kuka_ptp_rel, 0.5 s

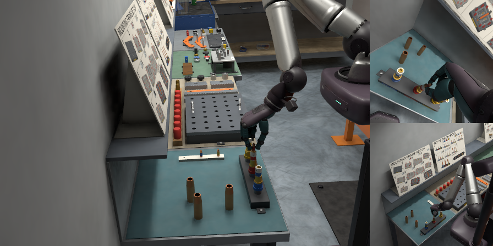R joints 40 59 47 141 32 -56 -50, 389 38 137, 0 0 -100, 100 -7 0, 2, tips 17 34 124, 16 58 126, 6 45 70, -10 41 63, -22 40 56. Torso joints 879. Base. Camera 650 1075 753, -5 -89 -45, -100 8 -6

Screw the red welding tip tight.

GRIP(0.0)
SET_thumb({thumb_x -12.0, thumb_y 6.7, thumb_z -0.4})
SET_index({index_x 10.2, index_y -6.1, index_z -0.4})
